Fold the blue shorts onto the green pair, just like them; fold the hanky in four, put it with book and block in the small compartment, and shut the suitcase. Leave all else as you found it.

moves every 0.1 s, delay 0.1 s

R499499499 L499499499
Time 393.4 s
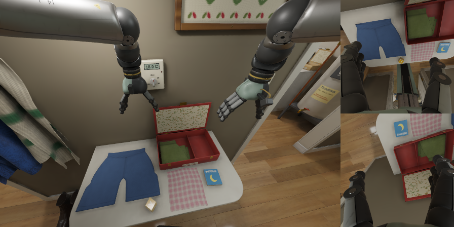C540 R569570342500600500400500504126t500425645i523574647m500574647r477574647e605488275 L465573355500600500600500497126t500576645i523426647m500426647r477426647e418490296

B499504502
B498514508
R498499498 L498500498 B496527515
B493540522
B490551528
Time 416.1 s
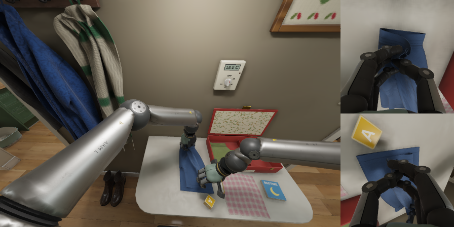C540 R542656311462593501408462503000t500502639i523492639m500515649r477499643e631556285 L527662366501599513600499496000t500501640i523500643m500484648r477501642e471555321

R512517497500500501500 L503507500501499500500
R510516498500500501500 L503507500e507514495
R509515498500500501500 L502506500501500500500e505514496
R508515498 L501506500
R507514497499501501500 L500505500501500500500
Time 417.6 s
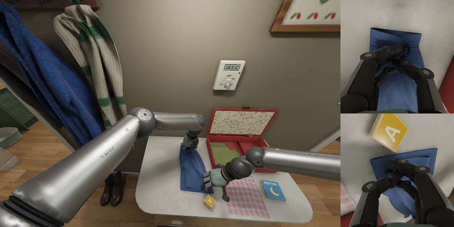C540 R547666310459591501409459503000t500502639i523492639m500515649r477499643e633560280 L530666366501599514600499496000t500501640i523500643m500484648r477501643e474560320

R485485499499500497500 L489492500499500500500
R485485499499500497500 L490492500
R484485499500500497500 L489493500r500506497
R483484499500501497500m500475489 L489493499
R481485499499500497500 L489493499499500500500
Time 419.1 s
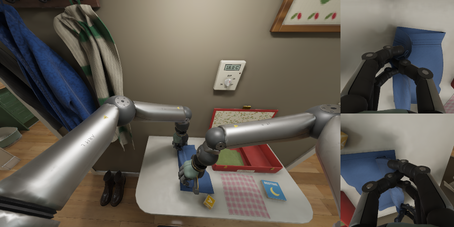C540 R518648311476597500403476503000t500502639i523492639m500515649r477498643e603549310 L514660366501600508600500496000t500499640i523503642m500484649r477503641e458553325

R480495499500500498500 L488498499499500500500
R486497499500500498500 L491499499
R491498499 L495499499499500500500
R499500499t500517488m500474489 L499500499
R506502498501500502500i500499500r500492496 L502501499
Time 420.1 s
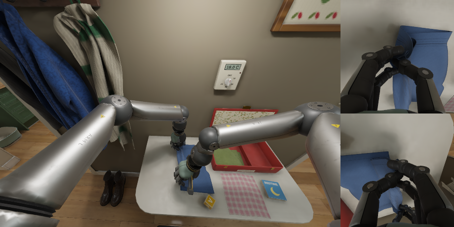C540 R515649311475597500403475503000t500503639i523491639m500515649r477497642e601550312 L512660365501600506600499496000t500499640i523503642m500484649r477503642e457553325

R521510497501500505500 L509503498
R519510498501500504500 L507502499
R518510498500500504500 L507503498
R516510498500500504500 L506504498
R515510498500500504500 L506504498
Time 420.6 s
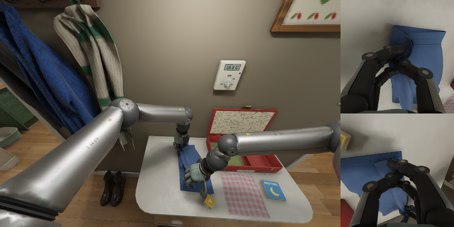C540 R526655310466594501406466503000t500503639i523491639m500515649r477497643e617556300 L517662365501600506600500496000t500499640i523503642m500484649r477503641e462555324

R514510497500500503500 L507503499
R514511497500501503500 L506503499r500504498
R513511498500501503500 L505504499
R513511498501500503500e511502486 L505504499
R512511498501500503500e509503487 L505504499
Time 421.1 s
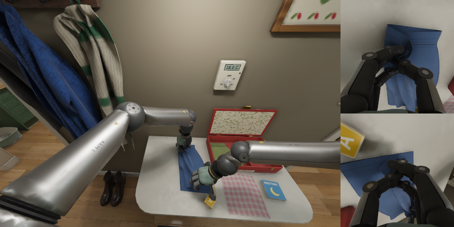C540 R533661310460592501408460503000t500503639i523491639m500515649r477498643e626560290 L521665365501600506600500496000t500499640i523503642m500484649r477504641e466558322

R511511497500500503500 L505504499
R511511497 L504503500
R511510498500500502500 L504503500
R510510497500500502500 L504503499
R508508497500500502500 L503502499r500504498
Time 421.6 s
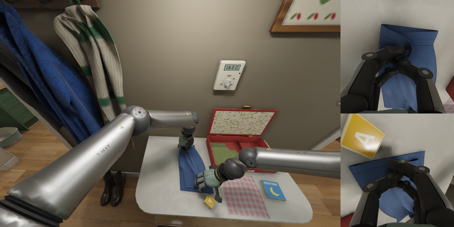C540 R540667310456590502410456503000t500503639i523491639m500515649r477498643e631562284 L524667365501600506600500496000t500499640i523503642m500484649r477504641e471560321

R504504498 L500501500
hold
hold
R500500498499500497500 L498499500
R502500498499501495500t500514491i500502501m500476490r500494497 L500499500t500485491i500503499m500524491r500502499
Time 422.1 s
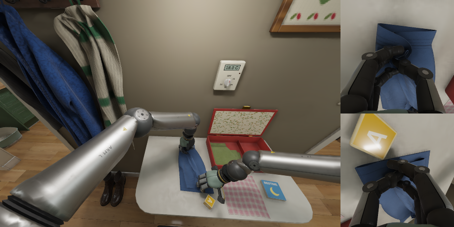C540 R542669310454589502411454502000t500503639i523491639m500515649r477498643e632563281 L525668365501600506600500496000t500499640i523503642m500484649r477504642e472561320

R503499499499501494500t500500499i500511504m500486494r500503500 L501499500t500499499i500494502m500514494r500493502
R504499499499500494500t500491505i500515507m500491497r500508503 L501499500t500509504i500490504m500509497r500489504
R504499499499500494500t500484506i500518507m500496498r500511503 L502498500t500515505i500485505m500504498r500484505
R503499500500500494500m500493497 L502499500t500513505i500489504m500506498r500489504
R504499500500500493500t500484503i500513502m500497497r500508501 L503499499t500514503i500489502m500501498r500491502
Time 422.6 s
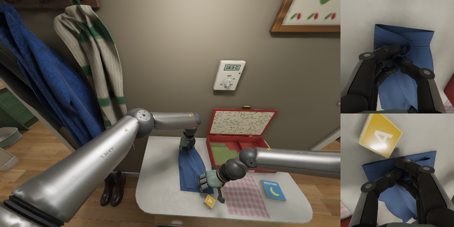C540 R544669310462593501407462503000t500496642i523505645m500513648r477506646e630562285 L526668365501600506600500496002t500506643i523494645m500487648r477494645e474562320

R504499500500500493500t500494501i500505501m500498498r500502500 L504499498t500509502i500497500m500502498r500498500
R505498501500500493500t500496500i500503500m500504500r500503500 L505499498t500510501i500497500m500497499r500497500
R506498501500500492500t500500499 L505499498500500499500t500501500i500500499m500497501r500499500
R506499500499500492500t500496500i500503499m500507501r500505500 L505499499500500498500t500501499i500496500m500493501r500495500
R506499500499500491500t500499500i500500499m500503500r500502500 L505499499500500497500t500498499i500498500m500496501r500497500
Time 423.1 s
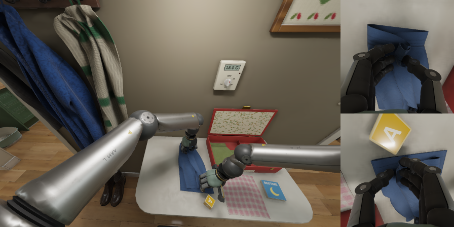C540 R548669310474597501403474503010t500484645i523515647m500512646r477513647e627560289 L529668365501600506600499496015t500520646i523485647m500487646r477486647e476562318

R508499500500500491500t500496500i500503500m500505500r500504500 L506499498501500496500t500502499i500495500m500494500r500495500
R508499500500500492500t500498500i500501500m500502500r500502500e491493512 L507499498501500496500t500501500i500499500m500498500r500499500
R509499499500500493500t500495500i500505500m500505500r500505500 L508498498501500496500t500504500i500496500m500496500r500496500
R509498499500500493500t500494500i500506500m500506500r500506500 L509498498501500496500t500505500i500495500m500495500r500495500
R510498498500500494500m500505500 L508499498501500496500t500504500
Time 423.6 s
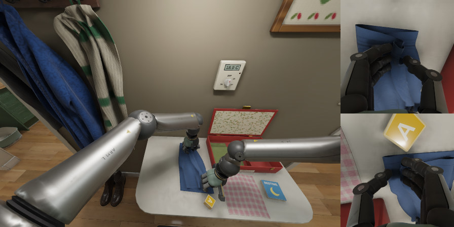C540 R553669311489599500401489503020t500480645i523518647m500518646r477518647e622558295 L534668365507599507600493496022t500521645i523481647m500481646r477481647e475563319

R511499499500500495500 L509499498500500496500m500497500
R512499499499501496500 L510499498500500496500m500498500
R514499498499501496500 L512498498501500496500
R513498498500500497500 L512498498502500496500
R512498498500499497500 L511498498502500497500
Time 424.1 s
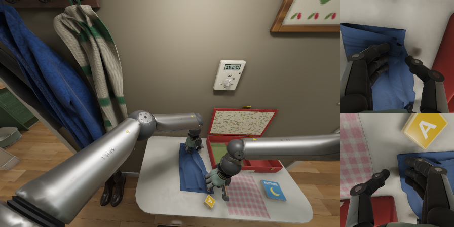C540 R560668310497600499400497504030t500476645i523523647m500523647r477523647e622556296 L540668365514599508599486496031t500524645i523477647m500476647r477477647e475563319

R510498499 L508498498501500498500m500501500
R507498499500500498500 L506497498501500498500
R505496499 L504495498502500498500
R503493499t500499500i500501500m500501500r500501500 L502493498502500499500t500501500i500499500m500499500
R502489500 L501489496502500500500m500499500
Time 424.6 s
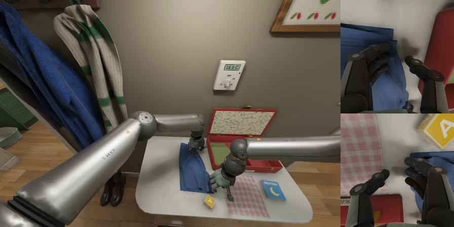C540 R565668310501600499400501503030t500475645i523523647m500523647r477523647e624555294 L545667364518598511598482496030t500524645i523477647m500477646r477477647e475563319

R502485500t500498500i500502500m500501500r500502500 L501486494502500500500t500502500r500499500
R501482499m500501500 L501483493502500500500i500499500m500499500
R501481499m500501500 L500480494503499500500
R500478501t500498500i500502500m500502500r500502500 L500478493503499500500t500502500i500498500m500498500r500498500
R500479500e502487497 L499478493502500500500
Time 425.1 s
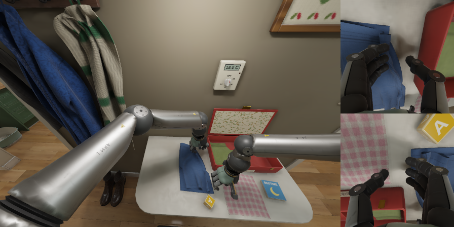C540 R566660311501600500400501503033t500474645i523525647m500524647r477525647e626551291 L546659362518597515598482495033t500526645i523475647m500475647r477476647e472558320

R500486500r500501500e500490499 L498486495
Re500495500
L499500498500500500500
hold
hold
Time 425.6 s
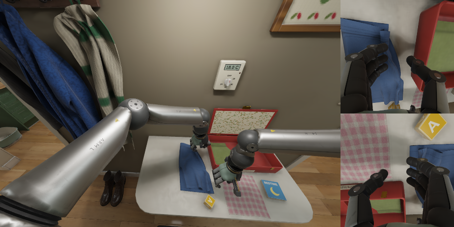C540 R567654311501600500400501503036t500472645i523526647m500526647r477526647e627547290 L546653361518597517598482495036t500528645i523474647m500474647r477474647e470554322

hold
R497499499 L498499499
R497499499 L497499499
hold
R498499499
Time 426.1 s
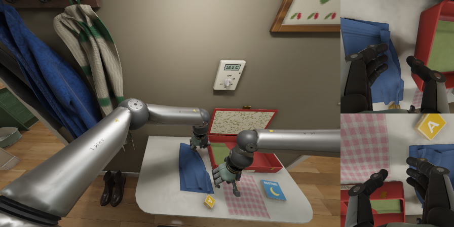C540 R566654311501600499400501503036t500472645i523526647m500526647r477526647e626547291 L546653361518597517598483495036t500528645i523474647m500474647r477474647e470554322

hold
hold
R498497500500498500500m500501500r500501500 L495498498499497500500t500501500r500499500
R496496502500495500500t500499500i500501500 L491497497498494500500i500499500m500499500
R495495503500493500500m500501500 L489497497498493499500
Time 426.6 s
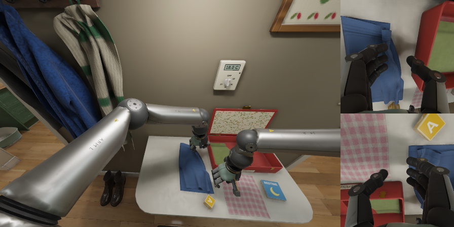C540 R566654311501600499400501501037t500472645i523526647m500526647r477526647e626547291 L544653360517597516598483498037t500528645i523474647m500474647r477474647e469554322

R495496503500492500500i500501500m500501500r500501500 L489497496498493499500
R495496503501491500500t500498500i500502500m500502500r500502500 L488497495497492500500t500502500i500498500m500498500r500498500
R495496503501491500500i500501500m500501500r500501500 L488497495497491500500t500501500i500499500m500499500r500499500
R495495504500491500500t500498500i500502500m500502500r500502500 L488497495497491500500t500502500i500498500m500498500r500498500
R494495504500490500500m500501500r500501500 L486497495497490500500i500499500m500499500
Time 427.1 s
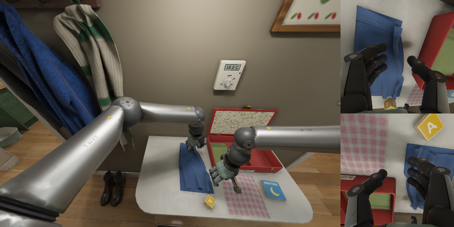C540 R564652313501600500401501485040t500470645i523528647m500528647r477528647e625546293 L539652359516598514597482514040t500529645i523472647m500472647r477472647e464553323

R494496504500489500500t500498500i500502500m500502500r500502500 L486498495497490500500t500502500i500498500m500498500r500498500
R493496505500489500500t500499500m500501500 L486498494497489500500t500501500i500499500m500499500
R493496505500489500500t500498500i500502500m500502500r500502500 L487498493497489500500t500502500i500498500m500498500r500498500
R494497505500488500500i500501500m500501500 L488498494497489500500t500501500i500499500m500499500
R494497506500488499500t500498500i500502500m500502500r500502500 L487498494496488500500t500502500i500498500m500498500r500498500
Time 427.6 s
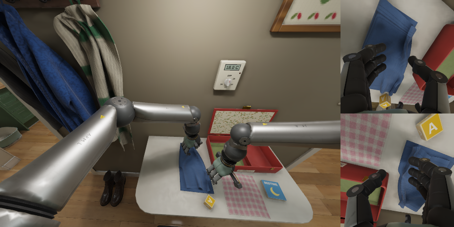C540 R561650316501600500406500465044t500468645i523530647m500530647r477530647e622545295 L532651356513598512593483534044t500531645i523470647m500470647r477470647e458554325

R493497506500487500500i500501500m500501500r500501500e491494508 L488498493496487500500i500499500m500499500r500499500
R493497506500487500500t500498500i500502500m500502500r500502500e492495507 L488499493497487500500t500502500i500498500m500498500r500498500
R494497506501487500500r500501500e494499505 L489499493497487500500i500499500m500499500r500499500
R494498506501487500500r500501500e495499505 L490499492497487501500t500502500i500498500m500498500r500498500
R494499506500486500500t500499500i500501500m500501500r500501500e492498507 L491499492498487501500i500499500m500499500r500499500
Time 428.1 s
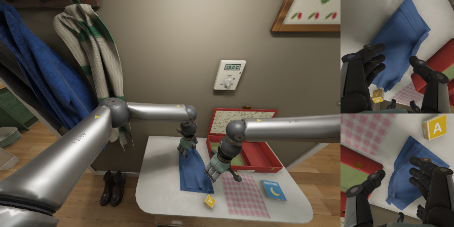C540 R558649320501600500417501444048t500467645i523532647m500532647r477532647e619542298 L526651353511599508582486556047t500533645i523468647m500468647r477468647e453555325

R493499506500485500500t500499500m500501500 L493499491498486501500i500499500m500499500
R493499507500485500500 L493499491497485501500
R493500508500485500500 L494499491497484501500
R493501508500484500500t500499500i500501500m500501500r500501500 L494501490498484501500t500501500i500499500m500499500r500499500e501501500
R493501509501483500500 L494502489498484501500e501496500
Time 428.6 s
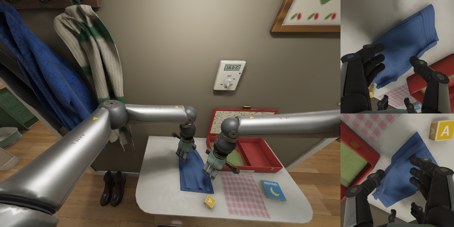C540 R555650325500600500436500423049t500466645i523533647m500533647r477533647e615542302 L523651348507600506563491577049t500534645i523467647m500467647r477467647e451558325

R493501509501483500500 L495502489498483501500e503494500
R493502509500484499500 L495502489498483502500e504497499
R493504509500483499500 L495503489498483502500e504498499
R493505508500484500500 L496504489497484501500e505497500
R494504507500485500500t500499500 L497504490498485501500t500501500i500499500m500499500e507494500
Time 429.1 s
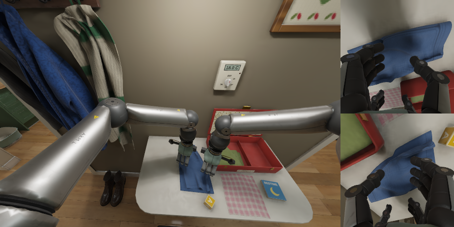C540 R551651330501600501464501407050t500465645i523533647m500533647r477533647e610541305 L521653343503600504536495593050t500535645i523467647m500467647r477467647e452555325

R495504507501486500500 L497503491498487502500e507492498
R495504506501488500500 L497503492498488501500e506494500
R496505505500490500500 L497505493499490501500e504499499
R497505504500492500500 L498505494499492501500
R498505503500494500500 L498505495499494500500
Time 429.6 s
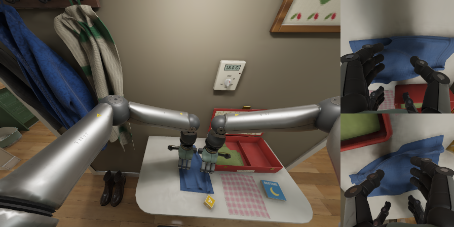C540 R549654334500600501486501401051t500465645i523533647m500533647r477533647e606542308 L520656339500600501514499599051t500535645i523466647m500466647r477467647e455553325

R498506501500496500500 L499505496500495500500
R498507501500497500500 L499505497500496500500
R498508501501497500500 L499506497500497500500
R498509500501497500500 L499507497500498500500
R498509500500497500500 L500508497500498500500
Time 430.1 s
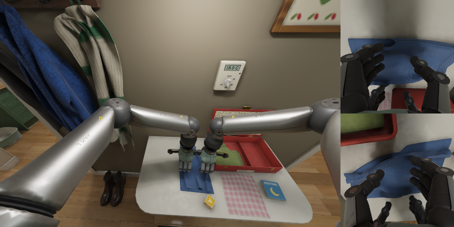C540 R548659335500600501494501400051t500465645i523533647m500533647r477533647e605545309 L520660337499600500506500600051t500535645i523466647m500466647r477467647e455556325

R499509500 L500508498500498500500
R499509500500499500500 L500507498
R499509499 L499506499500499500500
R499508499 L499505499
L499503499
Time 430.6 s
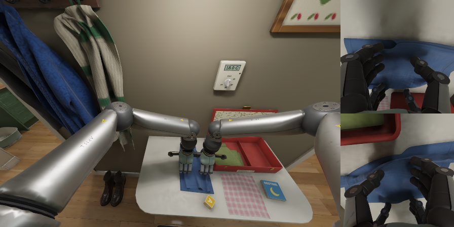C540 R548664335500600501496501400051t500465645i523533647m500533647r477533647e603548310 L520664337499600500503500600051t500535645i523466647m500466647r477467647e456559325

R499501499
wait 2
R499501499 L499502498
R499504499500499500500 L499505498501500499500
R500506499 L499507499
R500506500 L498508499
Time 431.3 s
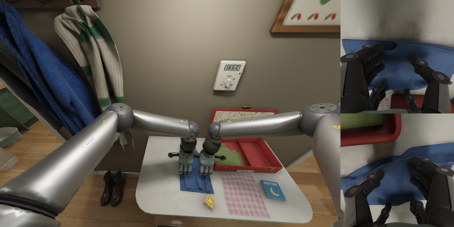C540 R548666335500600501497501400051t500465645i523533647m500533647r477533647e603550311 L520666336500600500503500600051t500535645i523466647m500466647r477467647e456560325

R499506500 L499507499
R499505499 L499506498
hold
hold
R499499499
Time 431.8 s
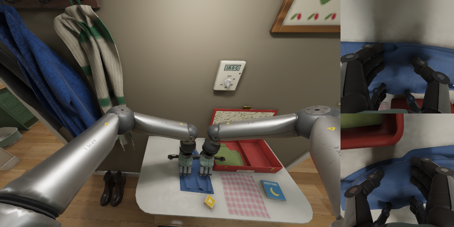C540 R548669335500600501497501400051t500465645i523533647m500533647r477533647e602552311 L520669336500600501504499600052t500535645i523466647m500466647r477467647e456563324

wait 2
R499501499 L499501500
R499502499 L499502500
R500503499 L499503499
R500503499 L499503499
R499503499 L499503499
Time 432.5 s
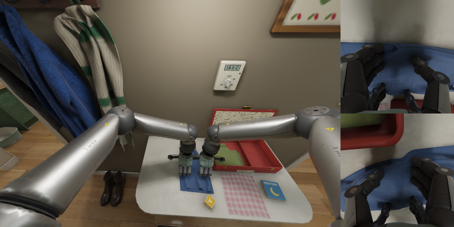C540 R548670335500600501497501400051t500465645i523533647m500533647r477533647e602552311 L520670336500600501503499600052t500535645i523466647m500466647r477467647e457563324

R499503499i500501500m500501500r500501500 Lr500499500
L499503499
Lr500499500
hold
Lr500498500
Rm500502500 L499502499
Rr500502500
Rt500502500i500499500m500499500r500499500 Lt500498500i500502500m500501501r500501501
Rt500505499i500498500m500498500r500498500 Lt500497499m500501500r500501500
Rt500510498i500495499m500495499r500495499 Lt500492499i500505499m500504500r500504500
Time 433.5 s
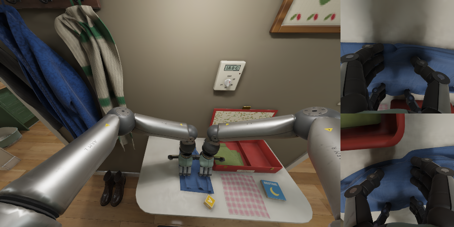C539 R548671336500600500497500400051t500465645i523534646m500533646r477534646e602553312 L520671337500600500503500600051t500535645i523466647m500466646r477466646e457564324

R500503499500500500500t500514497i500493499m500493499r500493499 L499503499t500487497i500507498m500507499r500506499
Rt500514497i500492499m500492499r500492499 Lt500485497i500507498m500508499r500508499
Rt500512497i500492499m500492499r500491499 Lt500485496i500508499m500510499r500509499
Rt500508499i500493500m500493500r500493500 Lt500490498i500506500r500508500
R499502500t500503500 Lt500495500i500505500m500506500
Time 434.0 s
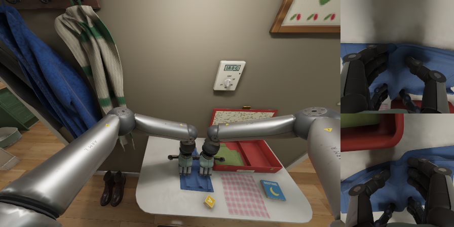C539 R548671336500600500497500400029t500479642i523526645m500526645r477526645e602553312 L520671336500600500503500600030t500521642i523475645m500473645r477473645e457564324

R499502500t500499502m500498501 Lt500500501
Rt500498502r500498501 Lt500502502i500501501
R499503500t500497502i500499501r500499501 L499503500t500503502m500501501r500501501
Rm500500501
Lt500502501
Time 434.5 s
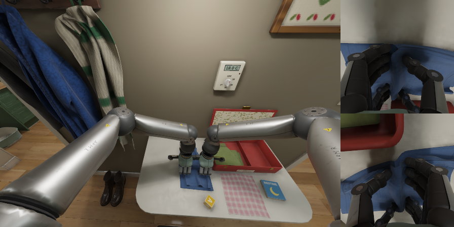C539 R548671336500600500497500400024t500481643i523522646m500522645r477522646e602553312 L520671337500600500504500600024t500519643i523479646m500478645r477478645e457564325

R500503500t500497501i500500501m500501501r500500501 Lt500503501i500499500m500500501r500499501
Rt500495501i500502501m500502501r500502501 Lt500505501i500497500m500498501r500498501
R499503500t500494501i500503501m500503501r500503501 L498503500t500507501i500496500m500497501r500497501
Rt500494501m500503501 Lr500497501
Rt500494501i500503501m500503501r500503501 Lt500506501m500497501r500497501
Rt500498501i500501501m500502501r500501501 L499502499t500501501i500501501m500500501r500499501
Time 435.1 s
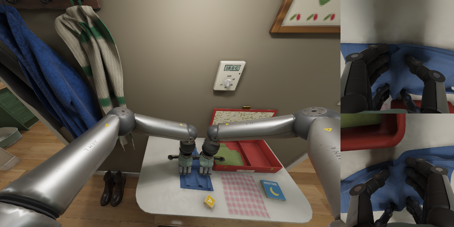C539 R548671336500600500497500400030t500475644i523523646m500523646r477523646e602553312 L520671337500600500503500600030t500524644i523476646m500477646r477477646e457564325

R499502499t500503500i500499500m500499500r500499500 Lt500498500i500501500
Rt500508498i500497499m500497499r500497499 L499503499t500492498i500503499m500503500r500503500
Rt500511497i500495499m500495499r500495499 Lt500487496i500506498m500506499r500506499
R500503499t500512497i500494499m500494499r500494499 Lt500485495i500507498m500507498r500507498
Rt500514495i500492498m500492498r500492498 Lt500485495i500508498m500509498r500508498
Rt500510497i500493499r500493499 Lt500491497i500506499r500506499
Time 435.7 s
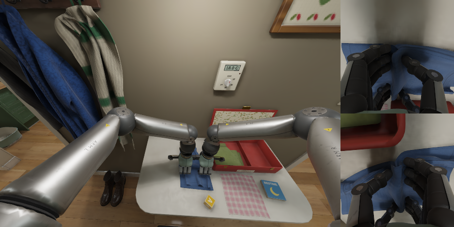C539 R548671336500600500497500400019t500483643i523520645m500519645r477520645e602553312 L520671336500600500503500600017t500515642i523481645m500481645r477481645e457564324

R499502499t500504499i500496500m500497500r500496500 Lt500497500i500503500m500504500r500503500
R499502499t500499502r500499501 Lt500502502i500500501m500502501r500501501
Rt500497502i500500501m500500501r500500501 L498502500t500504503i500498502m500501501r500500502
R499503499t500497502 L498503500t500504502r500499501
Rt500497501i500501501m500501501r500501501 Lt500504502m500500501
Rt500495503m500502502 Lt500506503m500499502r500498502
Rt500497501i500502501m500503501r500502501 Lt500504502i500499500m500498501r500497501
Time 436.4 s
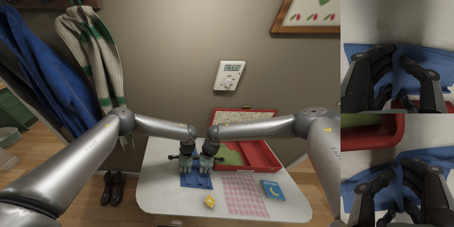C539 R548671336500600500497500400010t500487643i523515645m500515645r477515645e602553312 L520671337500600500503500600011t500513642i523484646m500484645r477485645e457564325

Rt500502500i500500501m500501501r500500501 Lt500499500i500501500m500500501r500500501
Rt500506498i500498500m500499500r500498500 L498503499t500494498i500503499m500502499r500502500
Rt500508497i500497499m500497499r500497499 Lt500492497i500505499m500504499r500503499
Rt500514494i500493498m500494498r500493498 Lt500486494i500508498m500507498r500506498
Rt500517492i500491497m500491497r500491497 Lt500482492i500510497m500510497r500509497
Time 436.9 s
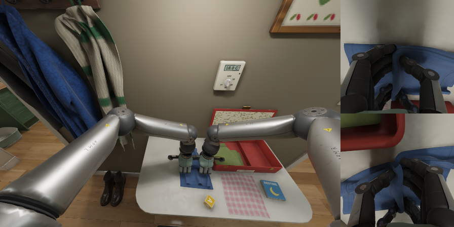C539 R548671336500600500497500400007t500489642i523514645m500514645r477514645e602553312 L520671337500600500503500600009t500511642i523487645m500484645r477487645e457564325

R500502499t500522488i500488496m500488496r500487496 Lt500479488i500512495m500514495r500513496
Rt500521487i500489496m500487495 Lt500481489i500511496m500515495r500513496
R500503498t500521488m500486495r500489496 L498503500t500482489m500516494
Ri500491497m500485495 Lt500483490i500509496m500517494r500512495
Rt500521488
